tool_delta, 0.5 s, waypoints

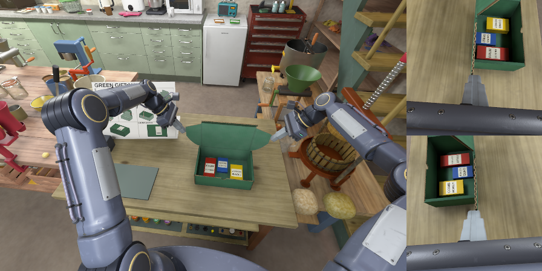R 295 553 506, -56 82 7, 13 0 99, 0. L -90 554 556, 57 82 -7, -12 0 -99, 0. Base. Head 11 47. Camera 741, 0 73 69, 100 0 0

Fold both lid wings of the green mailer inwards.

R514461510500501500500 L516539510500501500500 B500500500
